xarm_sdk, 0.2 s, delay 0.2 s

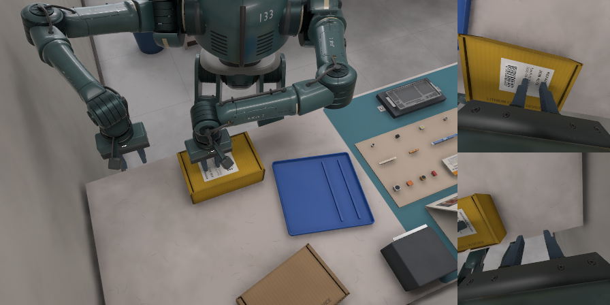R 454 -281 143, 1 0 -100, 35 -94 0, 40. L 433 -83 87, 0 0 -100, 36 -93 0, 24. Base. Camera 864 -18 865, -52 -2 -86, -2 100 -1
right.set_servo_cartesian([454.3, -280.9, 142.5, 179.8, -0.3, 20.3])
right.set_gripper_position(309)
left.set_servo_cartesian([432.9, -83.1, 87.5, -179.9, -0.3, 21.2])
left.set_gripper_position(187)
base.move(0.0, 0.0, 0.0)

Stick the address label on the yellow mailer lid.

right.set_servo_cartesian([454.5, -281.1, 142.4, 179.8, -0.4, 20.3])
left.set_servo_cartesian([435.5, -88.4, 73.8, -180.0, -0.3, 21.2])
